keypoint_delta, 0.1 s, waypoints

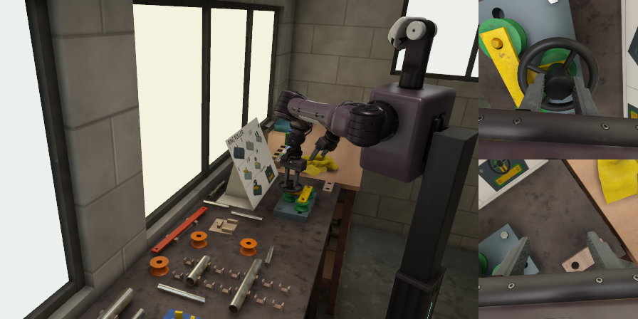R 408 639 1688, -31 88 36, 77 1 64, 76. L 262 706 1516, -1 100 0, -76 -1 65, 35. Base. Camera 822, 2 37 93, 100 -4 0

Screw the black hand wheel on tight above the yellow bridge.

R500500500500500500500500500 L501500501542501514460500484 B500501500
